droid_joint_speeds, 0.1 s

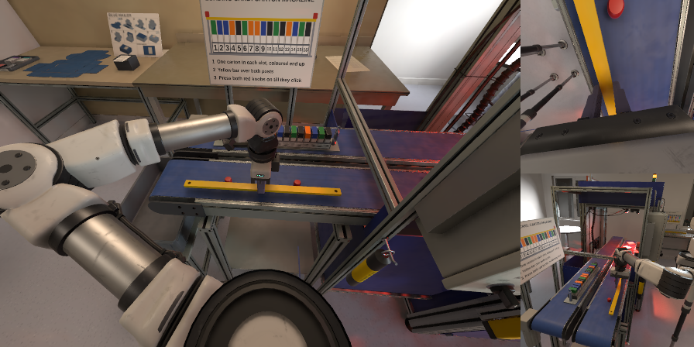R joints -71 106 84 129 74 85 -148, 604 32 939, -1 1 -100, 100 2 -1, 21. Torso joints 605. Base. Camera 248 7 1394, 66 5 -75, 8 -100 0

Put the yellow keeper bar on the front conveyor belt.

[0.03, -0.05, 0.14, 0.03, 0.13, -0.08, -0.03, 1.00, 0.000, 0.000, 0.000, 0.00]
